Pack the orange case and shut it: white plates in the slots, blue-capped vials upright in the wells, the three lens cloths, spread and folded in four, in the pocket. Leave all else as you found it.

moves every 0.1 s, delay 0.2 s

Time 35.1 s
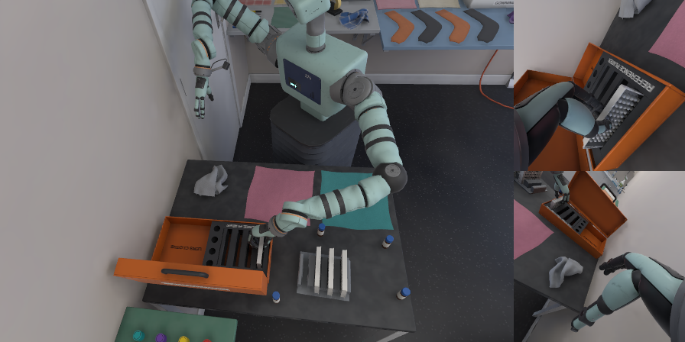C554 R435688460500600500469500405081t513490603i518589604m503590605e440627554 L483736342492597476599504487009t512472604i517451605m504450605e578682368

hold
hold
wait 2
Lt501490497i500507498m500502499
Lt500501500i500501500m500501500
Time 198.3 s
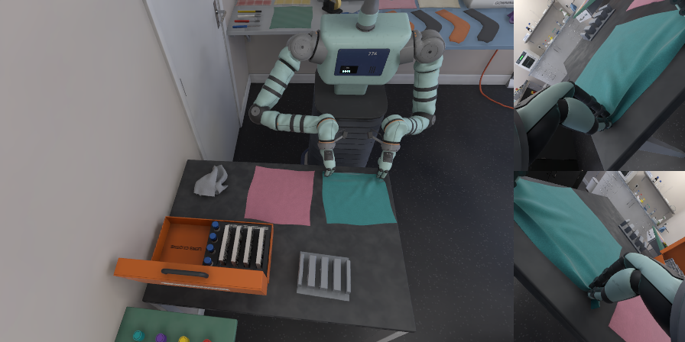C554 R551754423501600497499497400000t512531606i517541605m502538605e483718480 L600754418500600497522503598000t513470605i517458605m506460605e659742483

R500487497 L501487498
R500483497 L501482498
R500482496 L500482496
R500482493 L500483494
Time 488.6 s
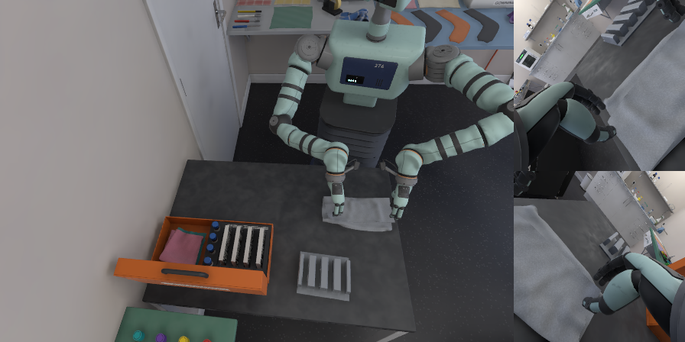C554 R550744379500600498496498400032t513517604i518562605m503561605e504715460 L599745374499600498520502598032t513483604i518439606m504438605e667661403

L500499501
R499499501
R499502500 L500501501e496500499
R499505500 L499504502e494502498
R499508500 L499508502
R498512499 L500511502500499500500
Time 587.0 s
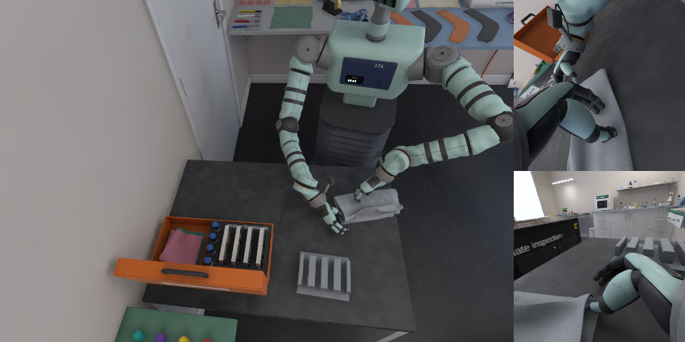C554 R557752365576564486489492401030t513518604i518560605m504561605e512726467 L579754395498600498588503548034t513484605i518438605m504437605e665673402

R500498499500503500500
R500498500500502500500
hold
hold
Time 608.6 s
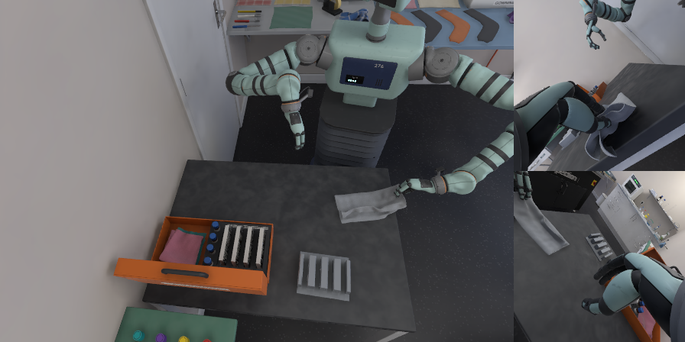C554 R518702423500600500516500401036t513515604i518563605m503564605e463687492 L608744390440580500580560500000t512468605i516458605m502461605e698676421

L506512502499500507500
L504508502499500505500
hold
hold
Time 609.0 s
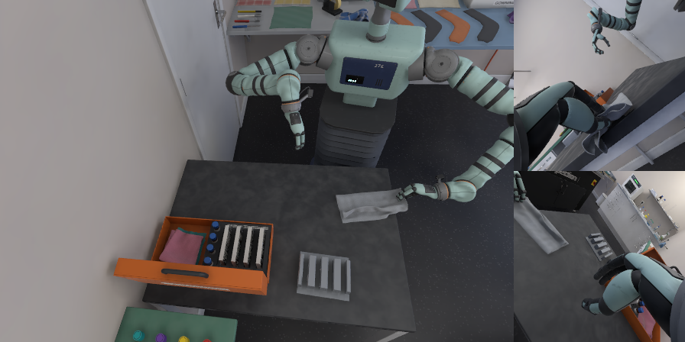C554 R518702423500600500516500401036t513515604i518563605m503564605e463687492 L612751391430571500571570500000t512468605i516458605m502461605e698687424

hold
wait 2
L499498501
L498498501
hold
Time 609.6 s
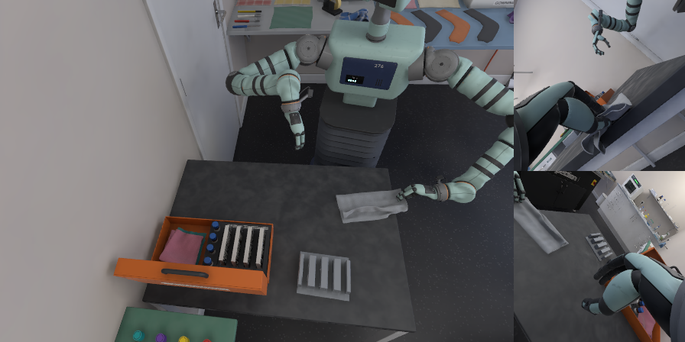C554 R518702423500600500516500401036t513515604i518563605m503564605e463687492 L612752391430571500571570500000t512468605i516458605m502461605e698687424

hold
L500499501
hold
L498498501500500498500
L495497501500500494500
L491496500500500490500
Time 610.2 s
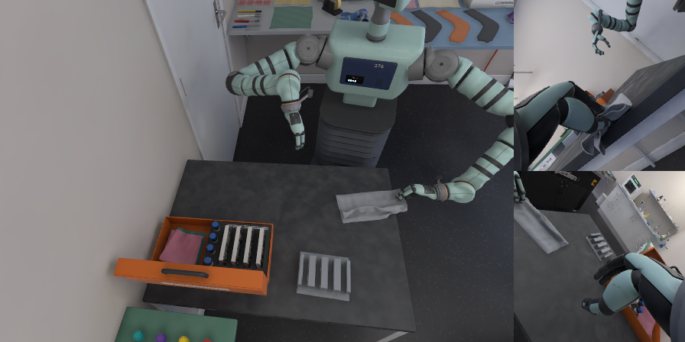C554 R518702423500600500516500401036t513515604i518563605m503564605e463687492 L612752391430571500571570500000t512468605i516458605m502461605e698687423

L488495500500500488500
L488495501500500487500
L488496501500500487500
L489497500500500488500
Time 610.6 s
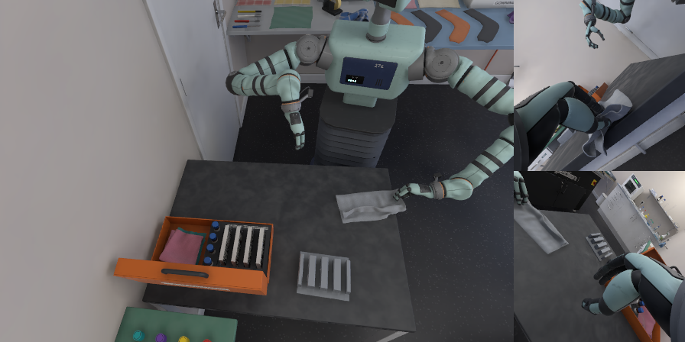C554 R518702423500600500516500401036t513515604i518563605m503564605e463687492 L608751391440580500580560500000t512468605i516458605m502461605e697683421

L491498500500500489500
L493498501500500492500
L495498501500500495500
hold
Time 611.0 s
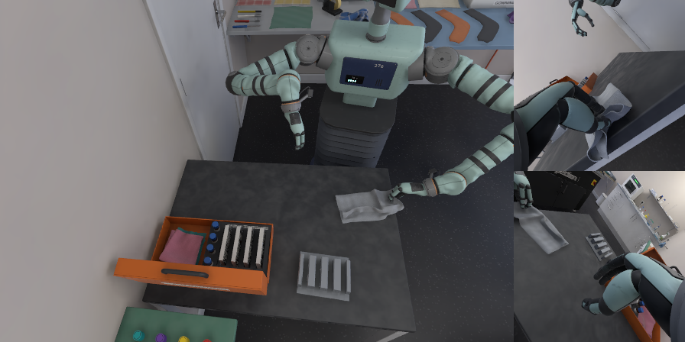C554 R518702423500600500516500401036t513515604i518563605m503564605e463687492 L604751390456590500590544501000t512468605i516458605m502461605e692675416

L500498501500500499500
hold
hold
L500498501m502506497
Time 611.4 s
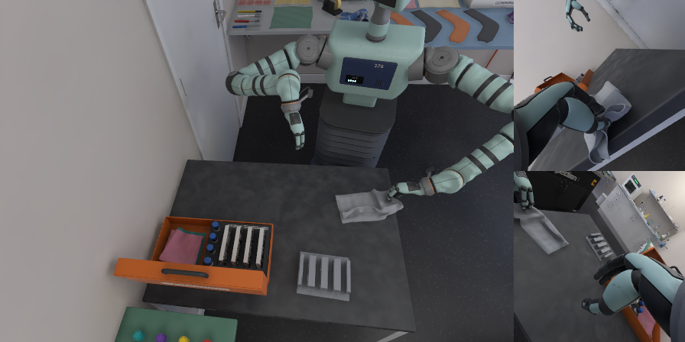C554 R518702423500600500516500401036t513515604i518563605m503564605e463687492 L603751391459591500591541501000t512468605i516458605m502461605e691674415

L500497501t502486495i500507497m501501499
L500496501t501502499i501493500m501488501
L501495501t501513500i501487500m501482501
L502495501t501516500i501483500m501484500
L503495501t500514500i501485500m501487500
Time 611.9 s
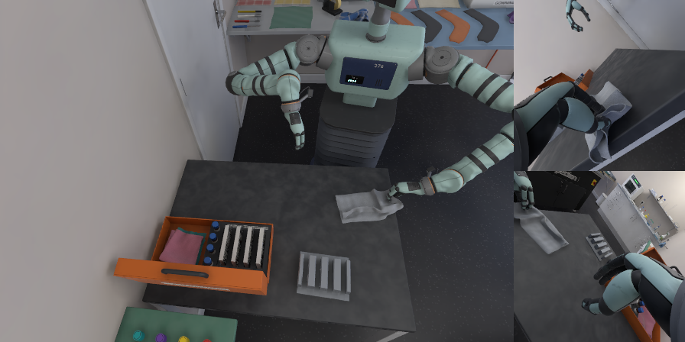C554 R518702423500600500516500401036t513515604i518563605m503564605e463687492 L603750391459591500591541501000t512468604i517455605m503455605e691673415

L503496501t500506500i500492500m500494500
L502496501m500497500
L502496500
L502496500
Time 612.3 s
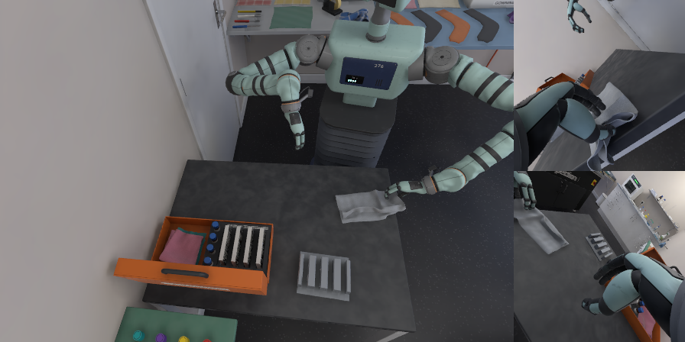C554 R518702423500600500516500401036t513515604i518563605m503564605e463687492 L604748390459591500591541501030t513482604i518439605m504440606e692672416

L502496501
hold
hold
hold
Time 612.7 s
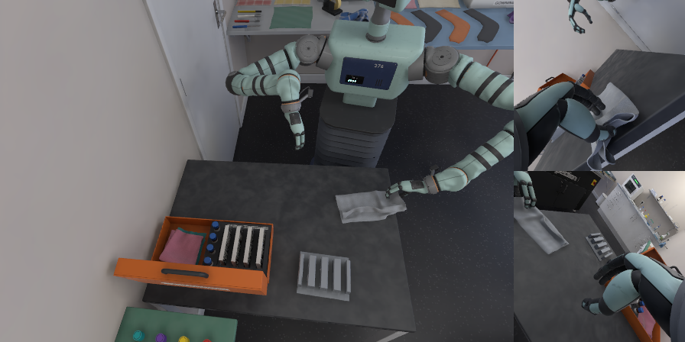C554 R518702423500600500516500401036t513515604i518563605m503564605e463687492 L605747390459591500591541501031t513482605i517439605m503440605e693671416

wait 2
R503502495t500505500i500495500m500495500 L503498501t500497500i500502500m500501500
R506506488i500497500m500498500 L506497501500499499500t500492498i500505499m500503499
R509510481500502500500t500501500i500499500 L509496500500498499500t500497500i500502500m500501500
R512512476t500501500i500498500m500499500 L511496500500498499500t499500500m500501500
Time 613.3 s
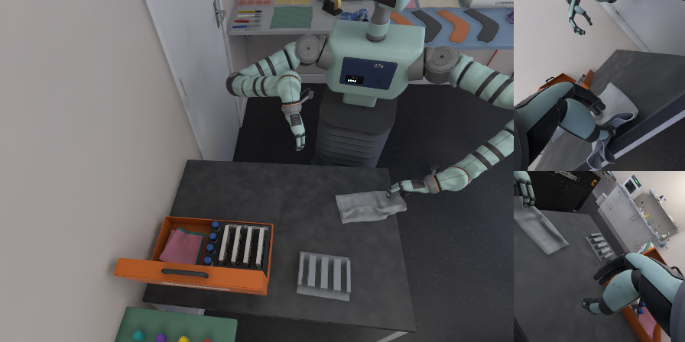C554 R519704421500600500516500401030t513518604i518560605m504561605e464689489 L606747390460592500592540501027t513480604i517441605m503441605e693670417

R513513473499502500500t501509499i500493499m500496499 L512496500500498498500
R513515473499502500500t500500501i500499500m500499500e519518476 L510494500500497498500t500502500
R514515475499502500500t500507499i500495499m500497499e520518478 L508493500501495498500t500501500
R516515478t499497501i500502501m500500501e519516480 L506493499501492497500
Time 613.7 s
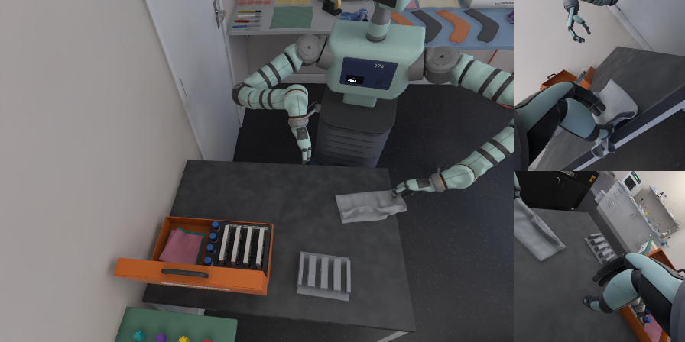C554 R524710409500600500513500401022t513523604i518556605m504559605e471695479 L611745390462593498592538505026t512480604i517441605m503441605e696667419

R517515480499501500500e519514482 L504491500501489496500
R518515481e520514483 L502490500501487495500
R518515481i500501500 L500490499501486495500
R519517482 L499491499501486495500
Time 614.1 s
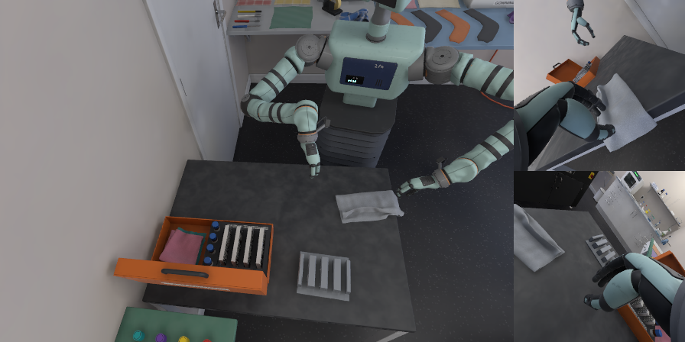C554 R530716400500600500512500401025t513521605i518558606m504559605e477699472 L613743389467594495593533518026t512480604i517441605m503442605e698664421

R519516483 L497490498501486495500
R519514484 L496491498501486495500
R517512487 L497493499502486495500
R516510490 L497495500503485496500
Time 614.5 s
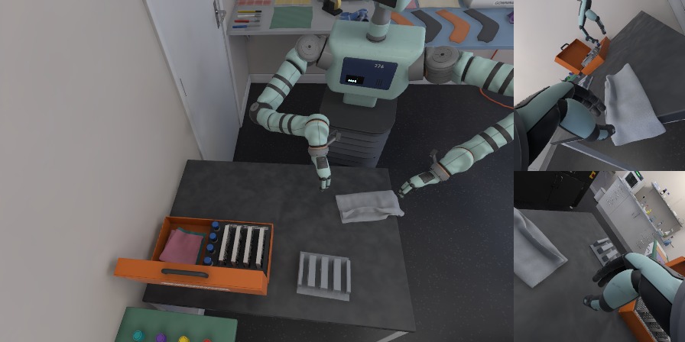C554 R540725391500600500512501401026t512520605i518558606m504559606e487705464 L613739387477597490588525540026t512480604i517441605m503442605e698659422

R516508491 L495496500502485497500
R516507492 L495496499502486497500
R515508492 L495496498502486497500
R514507492498500500500 L494497498502485497500
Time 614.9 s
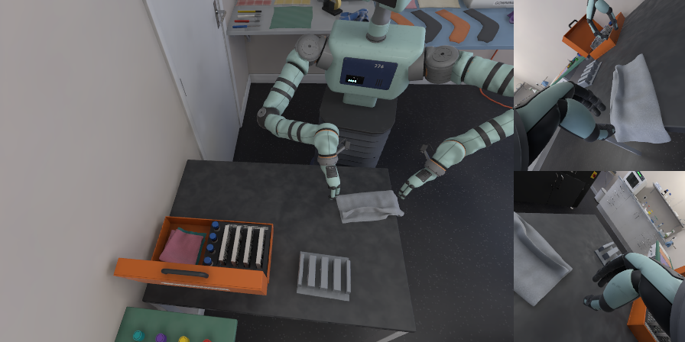C554 R546729386500600500512500401026t512520605i518558606m504559606e493706461 L611738387484598490579519558026t512480604i517441605m503442605e697659421

R514506493 L494498499503485497500
R513506494 L494497499503486497500
R512506495 L494497499502486496500
R511506496499500499500 L495499499502485496500
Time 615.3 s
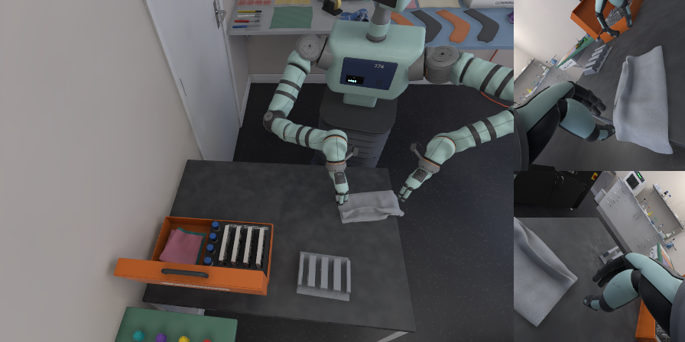C554 R553733382499600499512499401026t512520605i518558606m504559606e500708457 L609737385491599492563512577026t512480604i517441605m503442605e693661417

R509506496 L495499499502485498500
R509507497 L494499498502485499500e483501488
R508507497 L495500498501485499500
R507507498499500500500 L495500499501485499500
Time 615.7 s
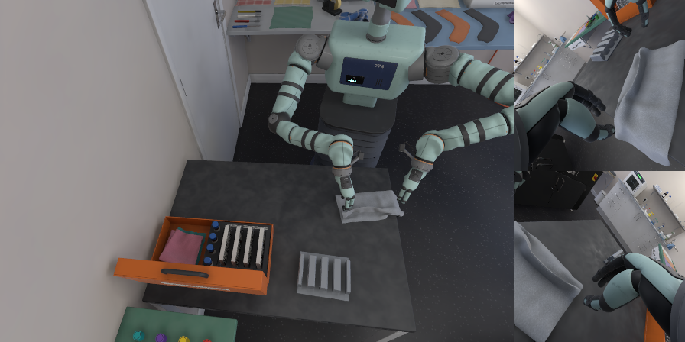C554 R558737379500600498512498401026t512520605i518558606m504559606e504709455 L607738384496600494544507589026t512480604i517441605m503442605e686662412

R505507499 L495501499502485499500
R504506500 L496501498502486499500
R504505500 L496500499501487499500
R503504500 L496500499501488499500
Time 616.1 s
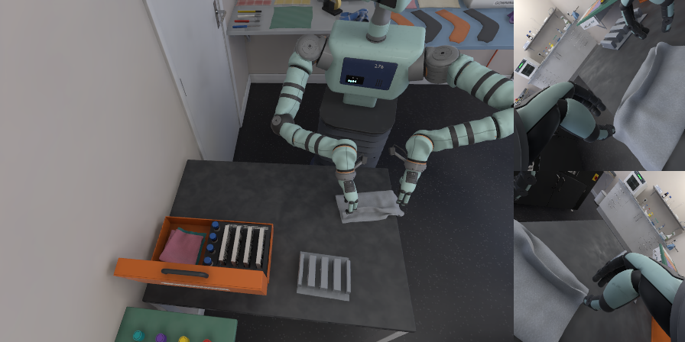C554 R561740378500600498512498401026t512520605i518558606m504559606e507711455 L606739383498600496523504597026t512480604i517441605m503442605e679663408

R502502501 L497500499501491499500
R501501501 L498500500500494499500
hold
hold
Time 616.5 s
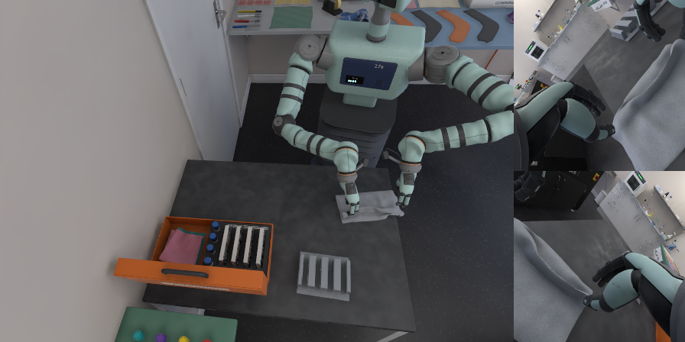C554 R562742378500600498512498401026t512520605i518558606m504559606e508711455 L604739382500600497509503600026t512480604i517441605m503442605e674664405

L500498502500500500500
hold
R500499501
R500502501
R499506501500499500500
R499510500
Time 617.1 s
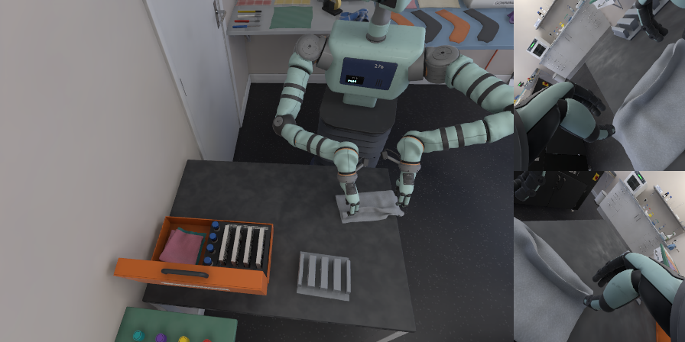C554 R562743378500600498512498401026t512520605i518558606m504559606e508711455 L605739383500600498508502600026t512480604i517441605m503442605e674664405

R499513500499498500500
R499514500
R499512500500499500500
R499508501500499500500
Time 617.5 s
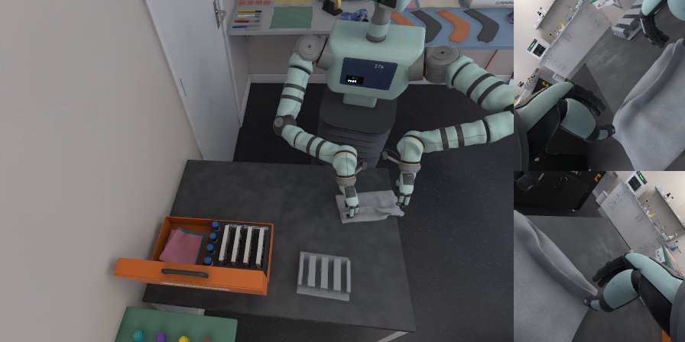C554 R562748377500600497514497401026t512520605i518558606m504559606e508714456 L605739383500600498508502600026t512480604i517441605m503442605e674664405

R499505501
hold
R500499501
hold
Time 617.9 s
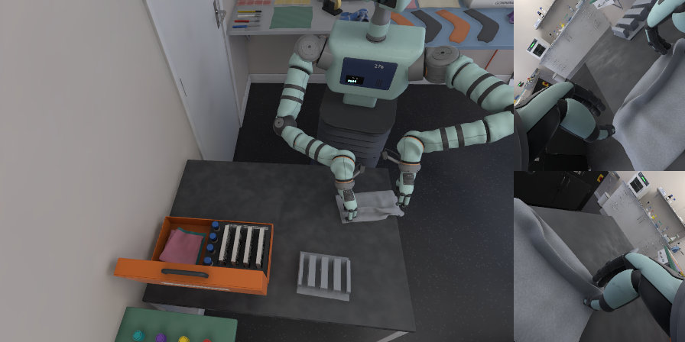C554 R561752377500600497515497401026t512520605i518558606m504559606e508714457 L605739383500600498508502600026t512480604i517441605m503442605e674664405

hold
Rt500504500i500496500m500496500
Rt500507500i500494500m500494500
Ri500494500
Rt500506500i500494500m500494500
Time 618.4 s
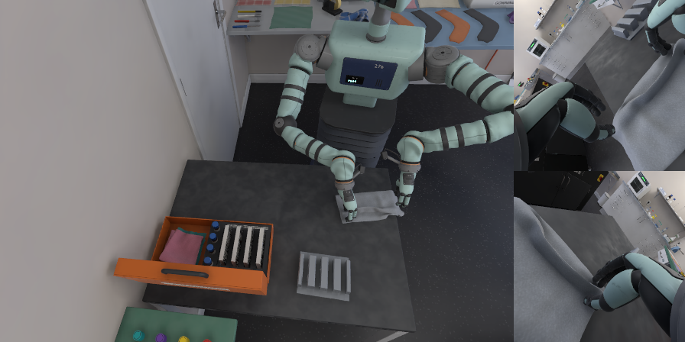C554 R561752377500600497515497401020t512523605i518555606m504556606e508714457 L605739383500600498508502600026t512480604i517441605m503442605e674664405

Rt500506500i500494500m500494500
Rt500506500i500494500m500494500
Rt500506500i500493500m500494500
Rt500506499i500493499m500494499
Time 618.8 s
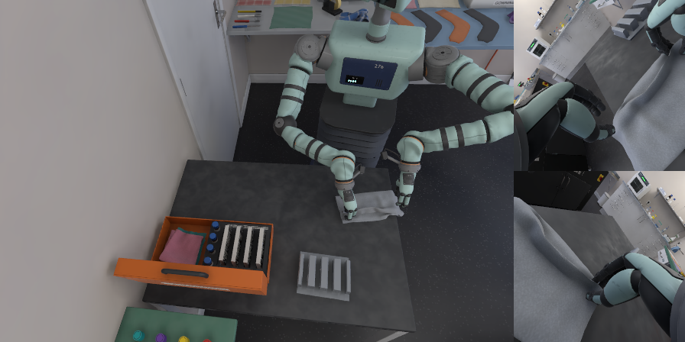C554 R561752377500600497515497401006t513530605i518548606m504549606e508714457 L605739383500600498508502600026t512480604i517441605m503442605e674664405

Rt500506500i500493499m500494500
Rt500507499i500493498m500494499
Rt500503499m500493499
Rt501510497i499494498m500495497
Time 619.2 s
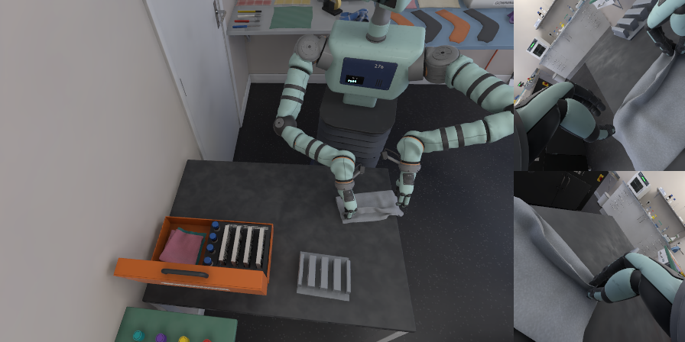C554 R561752377500600497515497401001t512531606i518544606m503545607e508714457 L605739383500600498508502600026t512480604i517441605m503442605e674664405

Rt501519494i498489496m501493496
Rt502527490i498485494m501491495
Rt503528489i498484493m501490495
hold
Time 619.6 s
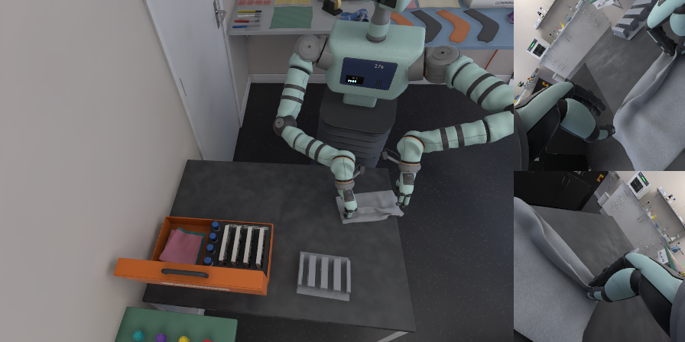C554 R561752377500600497515497401000t513531606i518543606m503544607e508714457 L605739383500600498508502600026t512480604i517441605m503442605e674664405

hold
hold
Rt502527489
hold
hold
Rt502527489
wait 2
R498497501
R495496501
R491495501500501500500
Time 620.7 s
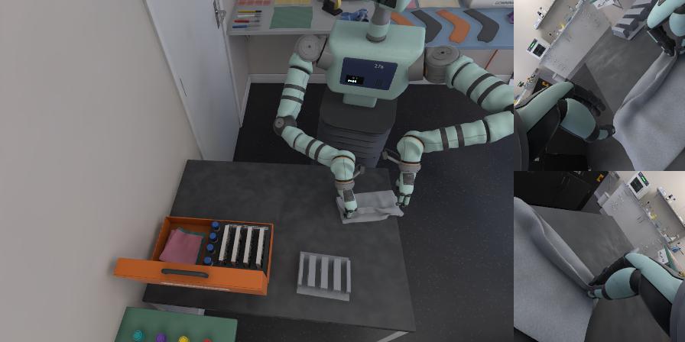C554 R561752377500600497515497401000t513533606i518543606m503543606e508714457 L605739383500600498508502600026t512480604i517441605m503442605e674664405

R488495501500502500500t502527489
R487495501500503500500
R487496501500503500500
R487497500500503500500
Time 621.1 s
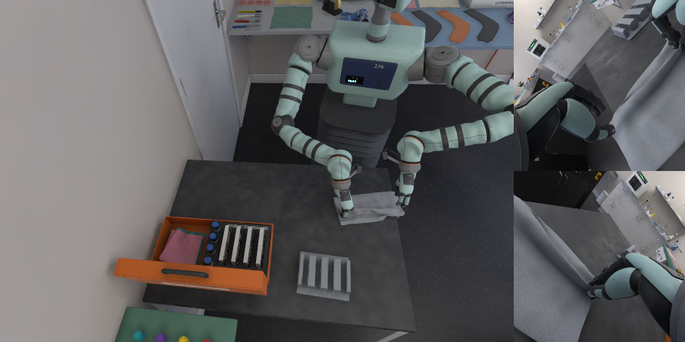C554 R556750377500600497512497401000t513533606i518543606m503543606e506714458 L604739383500600498508502600026t512480604i517441605m503442605e674664405

R487498500500503500500
R488498501500502500500
R490498501500502500500
R492498501
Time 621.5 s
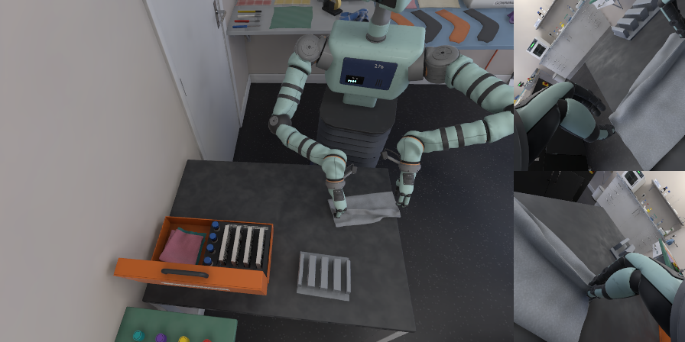C554 R551750376500600497508498400000t513533606i518543606m503543606e503714459 L605739383500600498508502600026t512480604i517441605m503442605e674664405

R495498501
R497499501
R499499501
hold
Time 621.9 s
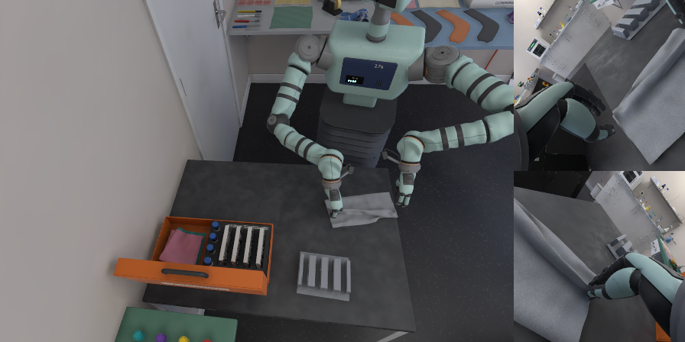C554 R549750376500600498507498400000t513533606i518543606m503543606e502714460 L604739383500600498508502600026t512480604i517441605m503442605e674664405

hold
R500498501
L499499501
L496499499500501500500
L493499497
L488500494500502500500
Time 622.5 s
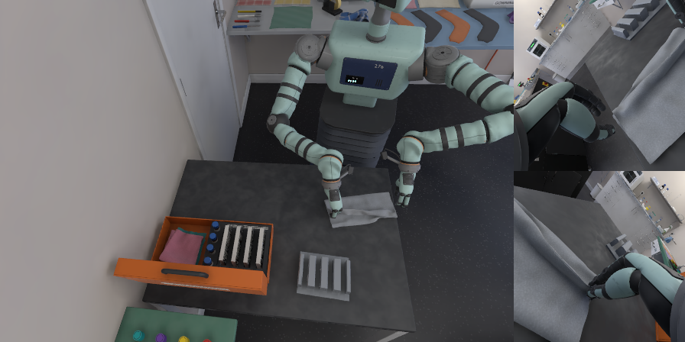C554 R549750376500600498507498400000t513533606i518543606m503543606e502714460 L604740382500600498509502600026t512480604i517441605m503442605e674664405

L484500492500503500500
L483500492500504500500
L484501492499504500500
L484504494499503501500
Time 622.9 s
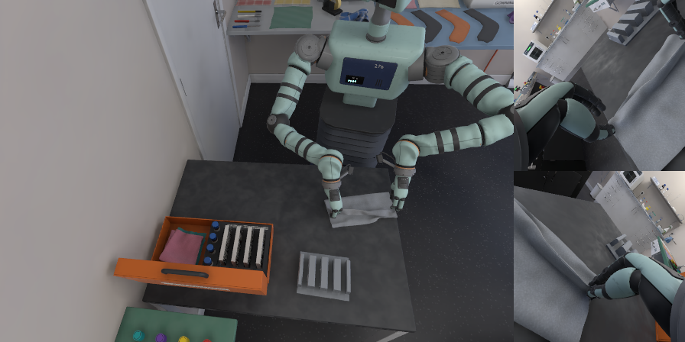C554 R549750376500600498507498400000t513533606i518543606m503543606e502714460 L598740379500600498513502599026t512480604i517441605m503442605e669666403

L485508496500503501500e486506496
L488512498500503500500
L491514500
L496514501
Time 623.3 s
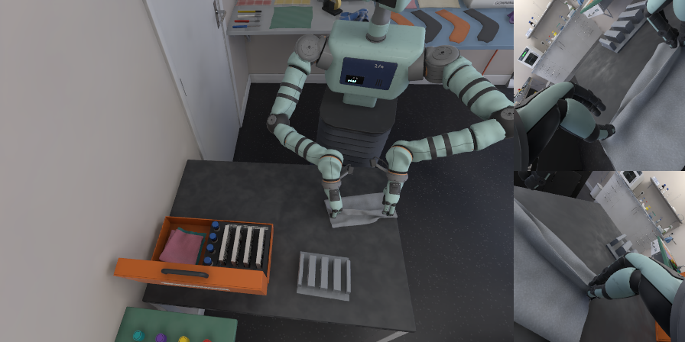C554 R549750376500600498507498400000t513533606i518543606m503543606e502713460 L591744376500600498517502598026t512480604i517441605m503442605e663669402

L499512501
L500509502
L500506502
L500502501
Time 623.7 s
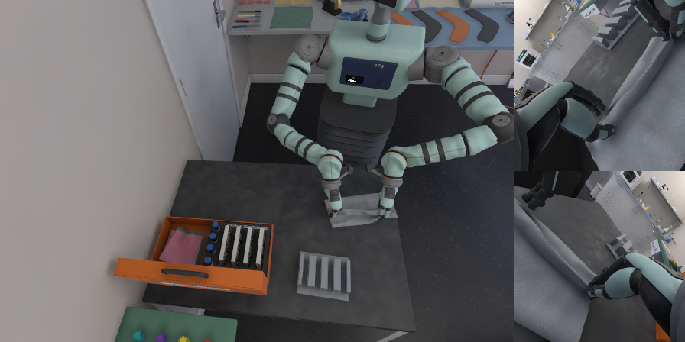C554 R549750376500600498507498400000t513533606i518543606m503543606e502713460 L590750376500600498518502598026t512480604i517441605m503442605e661672401

L500500501500501500500
hold
hold
Lt500498500i500503500m500503500
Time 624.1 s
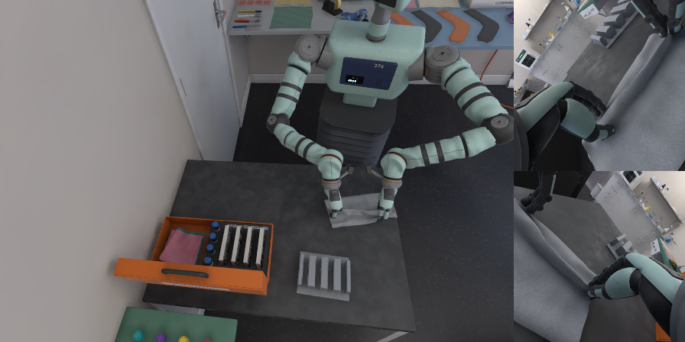C554 R549750376500600498507498400000t513533606i518543606m503543606e502713460 L590752376500600498519502598026t512480604i517441605m503442605e661674401

Lt500495500i500505500m500505500
Li500505500m500505500
Lt500496500i500505500m500505500
Lt500496500i500505500m500505500
Lt500496500i500505500m500505500
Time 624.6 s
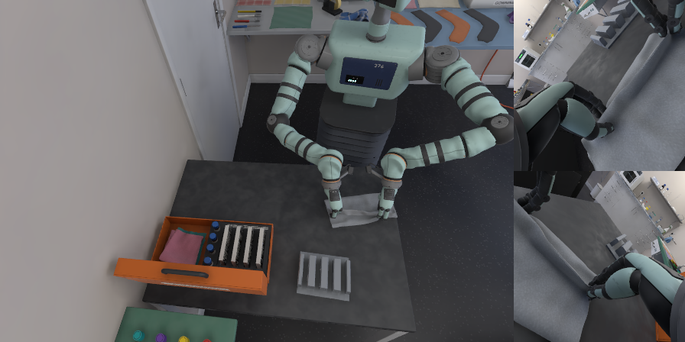C554 R549750376500600498507498400000t513533606i518543606m503543606e502713460 L590752376500600498519502598017t513476604i517446605m503447605e661674401

Lt500496500i500506500m500505500
Lt500496500i500506500m500505500
Lt500496500i500506500m500505500
Lt500496500i500506499m500505500
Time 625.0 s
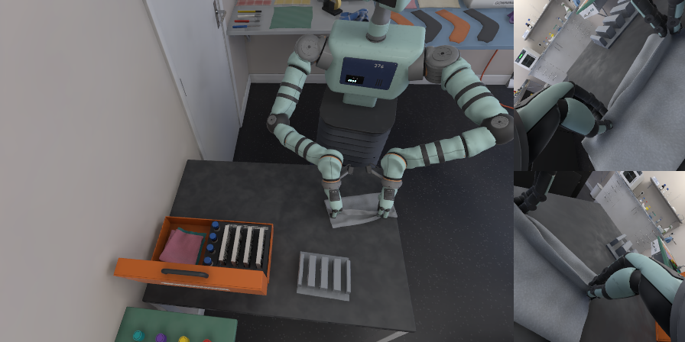C554 R549750376500600498507498400000t513533606i518543606m503543606e502713460 L590752376500600498519502598006t513471604i517453606m503453605e661674401

Lt500496500i500507499m500506500
Lt500495500m500506500
Lt500494500i500505499
Lt500496499i500502500m500502499
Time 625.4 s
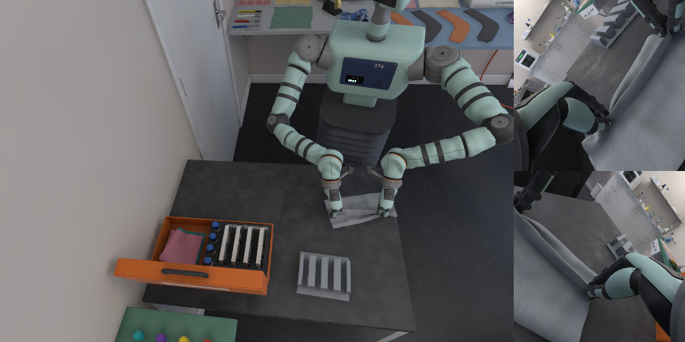C554 R549750376500600498507498400000t513533606i518544606m503543606e502713460 L590751376500600498519502598000t513469605i518457606m503458606e661674401

Lt501488496i499508497m500505497
Lt502479492i498514494m501509495
Lt503475489i498517492m501510495
hold
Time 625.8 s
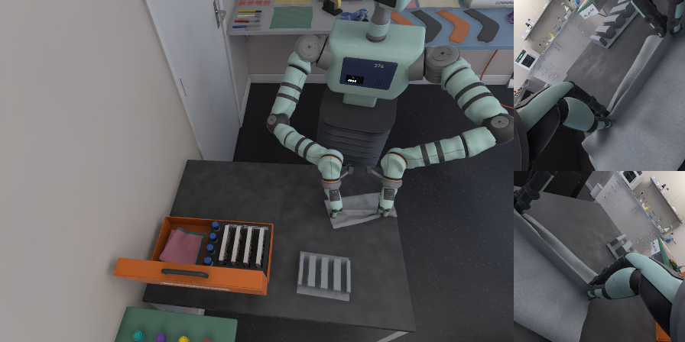C554 R549750376500600498507498400000t513533606i518544606m503543606e502713460 L590751376500600498519502598000t512469605i518457606m503460606e661674401

hold
hold
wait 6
R500495502 L500494502
R500490504500501500500 L500490503
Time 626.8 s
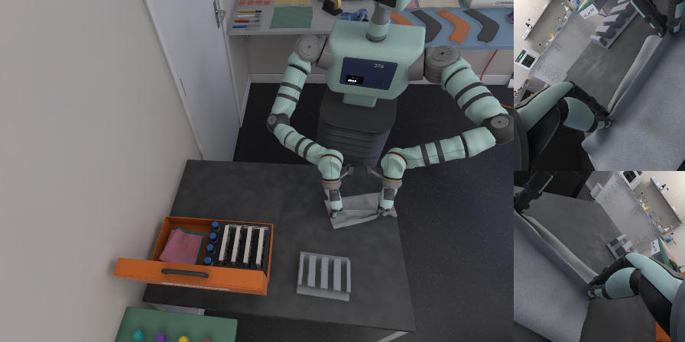C554 R549750376500600498507498400000t513533606i518544606m503543606e502713460 L590752376500600498519502598000t512468605i517458605m506460606e661674401

R500486505 L501486504
R501483506 L501482505
R501482507 L500480506500501500500
R500482507500501500500 L500480505
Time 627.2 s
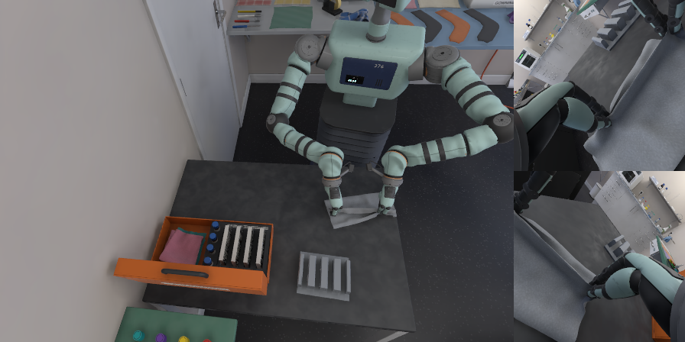C554 R549746378500600498506498400000t513533606i518544606m503543606e501712460 L590747377500600498519502598000t513468605i517458605m506460606e663671402

R500483506 L500482504
R500486505 L500485505e500489500
R500489504 L500488504e500490500
R500491503 L500491503500501500500
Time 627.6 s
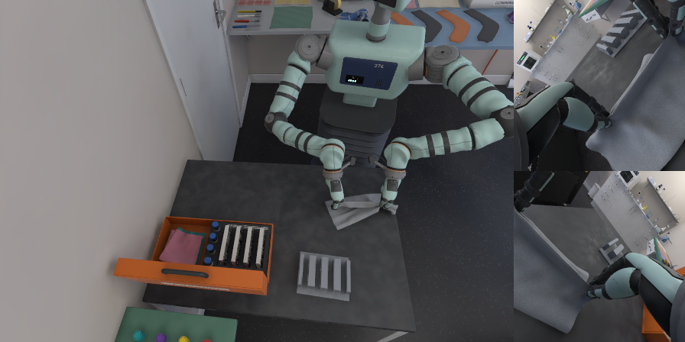C554 R549740380500600497505497400000t513533606i518543606m503543606e500711459 L590740379500600498520502598000t512468605i517458605m506460606e664667402

hold
L500498501500500500500
hold
hold
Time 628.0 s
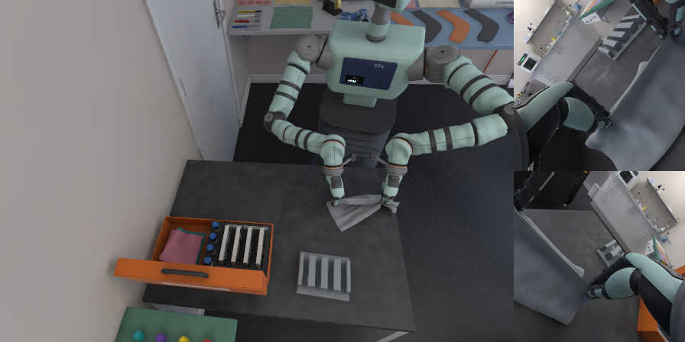C554 R549736381500600498505498400000t513533606i518543606m503543606e499710459 L590737380500600498521502598000t512468605i517458605m506460606e664664402

L500498501t502479491i499513494m498507496
Lt501491496i500502498m498498498
Lt500505499i500489501m499487500
Lt500511500i499485501m501485500
Lt500514500i500484500m501486499
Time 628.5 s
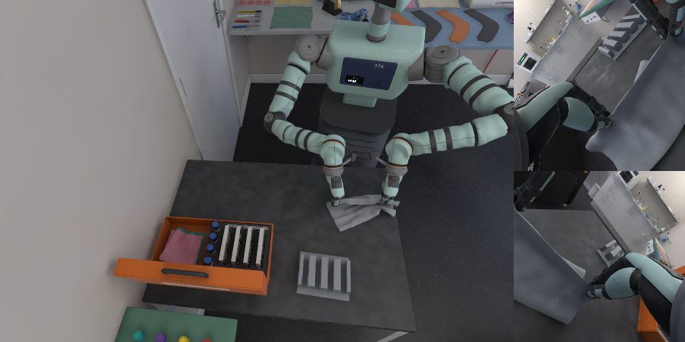C554 R549737381500600498505498400000t513533606i518543606m503543606e499710459 L590737380500600498520502598000t512468605i518456606m503458606e664664402

Lt500509500i500492499m500491499
Lt500503500m500496500
hold
hold
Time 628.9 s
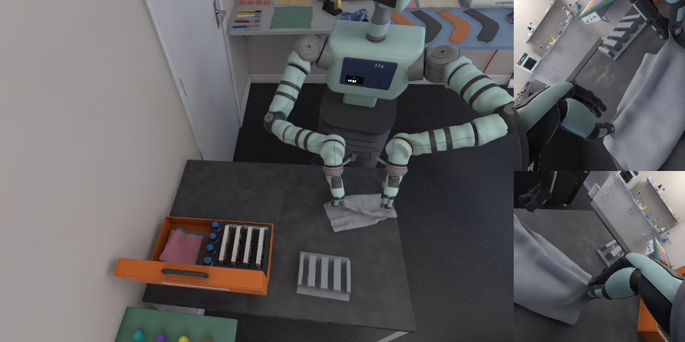C554 R549737381500600498505498400000t513533606i518543606m503543606e499710459 L590737380500600498520502598025t512479604i518442605m504443605e664664402

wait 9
R499495505499502500500
R498491510499503500500
R496487514499504500500
R494484518499505500500
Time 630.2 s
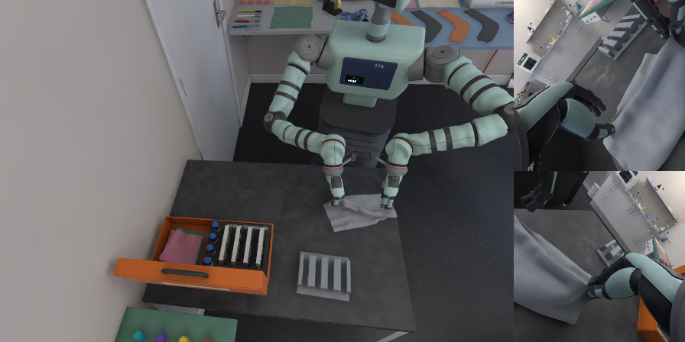C554 R549736381500600497504497400000t513533606i518543606m503543606e499710459 L590737380500600498520502598025t513479605i518442605m504442605e664664402

R494484520499506500500
R494485520499507500500
R494487522499508500500e492499505
R495490523499508500500
